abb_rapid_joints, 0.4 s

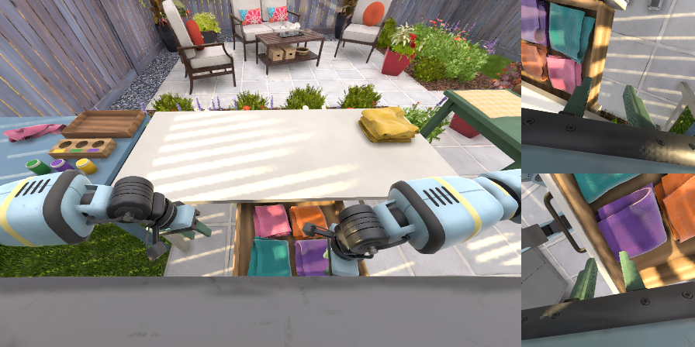R joints 107 46 -122 136 -113 67 16, 271 -187 823, -9 2 -100, 98 -20 -10, 33. L joints 94 61 -99 131 -105 57 -110, 342 174 862, 1 -38 -93, 0 93 -38, 46. Torso joints 452. Base. Head 0 52. Camera 162 0 1360, 62 0 -78, 0 -100 0
T_ROB_R: MoveAbsJ [107.3,46.1,-122.4,136.3,-113.3,66.7,16.0], vmax, fine, tool0;
T_ROB_R: g_MoveTo 33.4;
T_ROB_L: MoveAbsJ [94.4,61.1,-99.1,131.0,-104.9,56.5,-109.9], vmax, fine, tool0;
T_ROB_L: g_MoveTo 46.2;
Set_torso [451.7];
Set_base [0.0,0.0,0.0];
Set_head [-0.1,51.5];

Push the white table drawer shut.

T_ROB_R: MoveAbsJ [99.2,31.9,-122.6,138.4,-123.0,71.2,27.7], vmax, fine, tool0;
T_ROB_L: MoveAbsJ [94.1,61.0,-99.4,130.7,-105.0,56.2,-110.1], vmax, fine, tool0;
Set_torso [453.4];
Set_head [0.1,51.5];
